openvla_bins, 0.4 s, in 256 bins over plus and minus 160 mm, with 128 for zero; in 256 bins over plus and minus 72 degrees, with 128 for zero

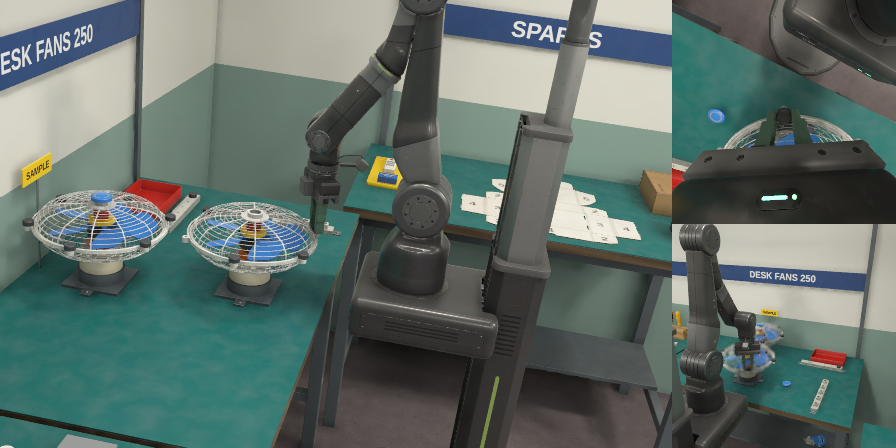R -43 3 1824, -11 91 39, 35 40 -85, 21. Base. Camera 865, 12 -91 -39

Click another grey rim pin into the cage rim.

128 128 128 128 128 128 84 128 128 128
